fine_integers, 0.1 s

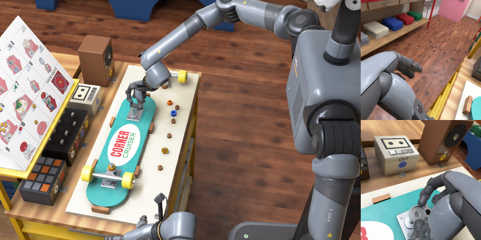R 647 -290 105, 18 23 -95, 52 -85 -11, 12, tips 17 26 108, 26 64 109, 6 44 66, -13 42 59. L 590 289 165, 38 -61 -69, -76 -63 14, 96, tips 17 13 122, 29 -106 123, 6 -107 125, -18 -107 121. Camera 410 936 1313, 3 -69 -72, -100 -6 1
64749,-28973,10468,-28368,-7786,-3597,1196,1698,2571,10838,2553,6441,10934,560,4394,6565,-1340,4163,5857,58979,28917,16522,23327,-10108,8945,9600,1685,1263,12196,2906,-10597,12349,560,-10689,12460,-1800,-10703,12099

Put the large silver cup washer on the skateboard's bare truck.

64971,-29050,10154,-28303,-7753,-3627,0,1774,2936,10660,2454,6050,10746,560,4435,6533,-1353,4210,5818,58963,28909,16533,23326,-10108,8948,9600,1683,1261,12196,2905,-10594,12350,560,-10686,12460,-1800,-10705,12098
